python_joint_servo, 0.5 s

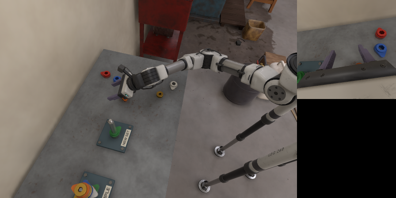R joints 26 67 -80 104 -148 68 48, 840 298 81, 69 37 -62, 48 -88 1, 71. Torso joints 595. Base. Camera 448 601 753, 29 -46 -84, -82 -58 4
arm.servo_j([0.447, 1.172, -1.393, 1.818, -2.575, 1.188, 0.834])
arm.gripper.move(0.071)
torso.move(0.595)
base.move(0.000, 0.000, 0.000)

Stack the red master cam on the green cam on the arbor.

arm.servo_j([0.380, 1.198, -1.388, 1.628, -2.745, 1.306, 1.094])
arm.gripper.move(0.075)
torso.move(0.597)
